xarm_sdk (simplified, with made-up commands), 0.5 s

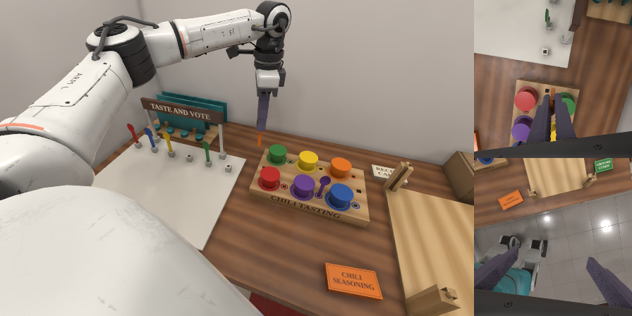R 300 -250 386, 0 0 -100, 0 -100 0, 128. L 554 349 192, -1 0 -100, 76 65 -1, 8. Base. Head 43 42. Camera 132 56 527, 54 50 -67, 68 -74 0
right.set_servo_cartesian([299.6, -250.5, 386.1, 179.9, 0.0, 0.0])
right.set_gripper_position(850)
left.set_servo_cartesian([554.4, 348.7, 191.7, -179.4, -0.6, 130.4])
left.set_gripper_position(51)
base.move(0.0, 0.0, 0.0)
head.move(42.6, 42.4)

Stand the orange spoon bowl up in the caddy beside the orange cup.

right.set_servo_cartesian([299.4, -250.4, 386.2, 180.0, 0.0, 0.0])
left.set_servo_cartesian([582.8, 322.7, 191.2, -179.8, -0.2, 134.7])
left.set_gripper_position(34)
base.move(-0.1, 0.0, 0.0)
